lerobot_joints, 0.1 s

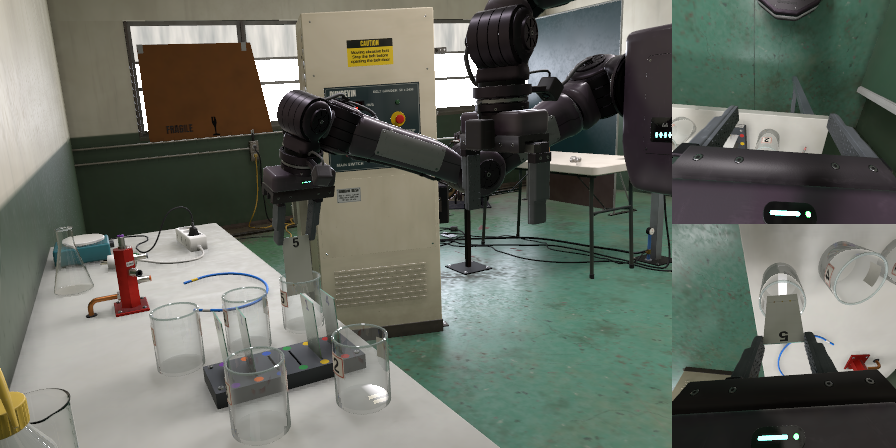R joints 60 8 -3 54 -28 -112 106, 687 -310 162, 6 -29 -96, 100 9 3, 49. L joints 121 7 -108 78 -84 32 158, 512 7 231, 0 0 -100, 0 100 0, 110. Torso joints 722. Camera 983 556 375, -39 -90 -21, -91 41 -7
{"right_j1.pos": 60.2, "right_j2.pos": 8.0, "right_j3.pos": -2.8, "right_j4.pos": 54.3, "right_j5.pos": -28.1, "right_j6.pos": -111.6, "right_j7.pos": 105.6, "right_grip.pos": 45, "left_j1.pos": 120.7, "left_j2.pos": 7.1, "left_j3.pos": -107.5, "left_j4.pos": 78.1, "left_j5.pos": -83.9, "left_j6.pos": 32.3, "left_j7.pos": 157.8, "left_grip.pos": 100, "t1.pos": 722.2}

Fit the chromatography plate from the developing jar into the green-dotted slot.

{"right_j1.pos": 59.0, "right_j2.pos": 6.7, "right_j3.pos": -2.8, "right_j4.pos": 63.8, "right_j5.pos": -35.1, "right_j6.pos": -113.7, "right_j7.pos": 97.0, "right_grip.pos": 41, "left_j1.pos": 120.7, "left_j2.pos": 7.1, "left_j3.pos": -107.6, "left_j4.pos": 78.0, "left_j5.pos": -83.9, "left_j6.pos": 32.3, "left_j7.pos": 157.8, "left_grip.pos": 100, "t1.pos": 722.2}
